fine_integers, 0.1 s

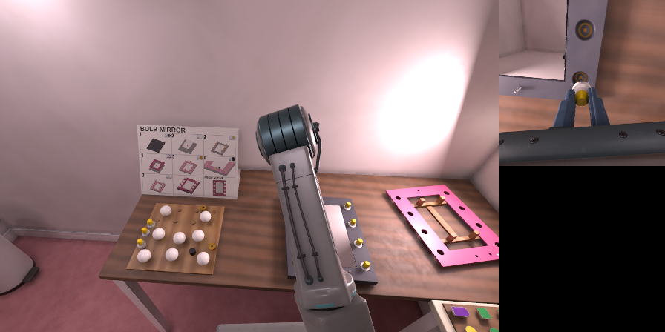R 618 -36 94, 0 -1 -100, -8 100 -1, 17. Base. Camera 7 148 781, 75 -2 -67, -2 -100 0
61820,-3576,9354,-1306,31347,-158,1683,0,0,0

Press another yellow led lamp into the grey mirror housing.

61821,-3574,9353,-1306,31346,-155,0,1,1,-2
